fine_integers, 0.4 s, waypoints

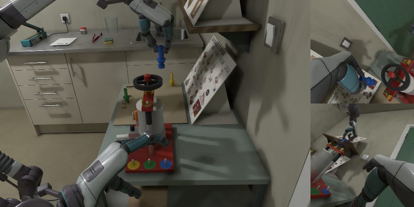R 817 -342 1013, 66 46 -59, 42 42 80, 119, tips 21 -14 152, 30 130 154, 6 130 154. L 854 6 1197, 11 26 -96, -94 33 -2, 4, tips 21 -40 152, 24 -73 154, 9 -56 79. Base. Camera 875 -734 1419, -6 86 -51, 100 4 -6
81682,-34200,101279,10249,22262,10752,11900,2136,-1366,15189,2993,12969,15357,578,13035,15448,85367,623,119716,-16721,23543,2194,429,2123,-3981,15243,2405,-7280,15448,884,-5621,7859,0,0,0

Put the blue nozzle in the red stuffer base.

81688,-34212,101295,10246,22262,10759,11900,2124,-1353,15192,2996,12954,15362,572,13022,15453,85570,-12357,119815,-16763,23502,1973,0,2324,-5455,14848,2639,-5785,14943,883,-5635,7868,11,0,-2
